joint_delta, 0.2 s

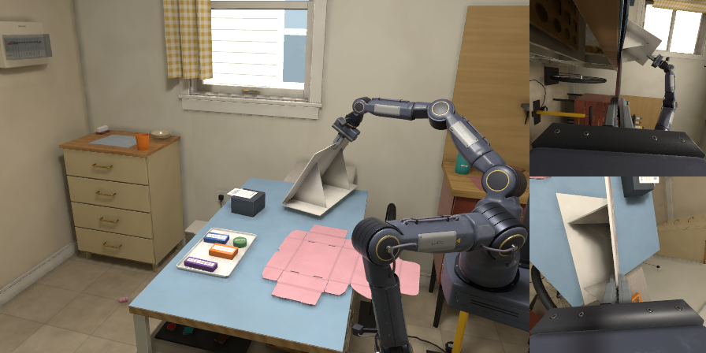R joints 19 51 25 41 -39 59 -91, 733 -379 271, 50 -3 -86, 86 -4 50, 3. L joints 45 73 -22 105 -113 -92 76, 313 226 6, 42 -91 0, 1 0 100, 2. Torso joints 564. Base. Camera 76 1319 776, 48 -81 -34, -86 -52 1

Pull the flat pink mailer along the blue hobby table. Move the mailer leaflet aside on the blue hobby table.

R511505499520502477504497 L534494481483476472496498 B500500500
